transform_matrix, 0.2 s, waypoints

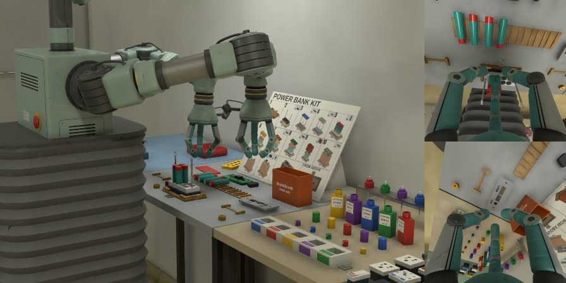R 483 -226 160, 0 0 -100, 100 1 0, 25, tips 0 -21 146, 18 10 147, -18 10 146. L 458 30 114, -8 -1 -100, 60 -80 -4, 30, tips 0 22 146, 21 -12 146, -19 -11 147. Base. Camera -588 -1786 577, 50 84 -20, 86 -51 -1
right matrix: -0.005 1.000 0.002 0.483 1.000 0.005 0.000 -0.226 0.000 0.002 -1.000 0.160; gripper: 0.025; thumb: 0.000 -0.021 0.146; index: 0.018 0.010 0.147; middle: -0.018 0.010 0.146
left matrix: 0.796 0.601 -0.079 0.458 0.602 -0.799 -0.010 0.030 -0.069 -0.039 -0.997 0.114; gripper: 0.030; thumb: 0.000 0.022 0.146; index: 0.021 -0.012 0.146; middle: -0.019 -0.011 0.147
base: 0.000 0.000 0.000

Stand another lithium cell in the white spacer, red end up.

right matrix: -0.005 1.000 0.001 0.483 1.000 0.005 0.001 -0.226 0.001 0.001 -1.000 0.160; index: 0.018 0.010 0.146; middle: -0.019 0.010 0.146
left matrix: 0.974 0.225 -0.028 0.515 0.225 -0.974 0.001 0.028 -0.027 -0.007 -1.000 0.085; gripper: 0.031; thumb: 0.000 0.023 0.146; index: 0.022 -0.013 0.147; middle: -0.020 -0.012 0.147
